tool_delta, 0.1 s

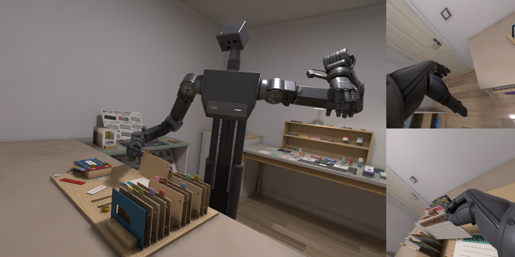R -200 231 851, 74 18 -64, -66 4 -75, 0, tips 13 35 104, 20 44 106, 5 44 104, -8 33 49, -18 34 44. L 429 -19 610, 0 100 0, 29 0 96, 81, tips 13 10 103, 18 -89 104, 3 -90 105, -11 -90 102, -24 -88 86. Base. Camera 400, 1 12 99, 99 -10 0

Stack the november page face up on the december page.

R498501463505501525500t508541470i493476486m498479487r499500500l500500500 L500500500 B500500500
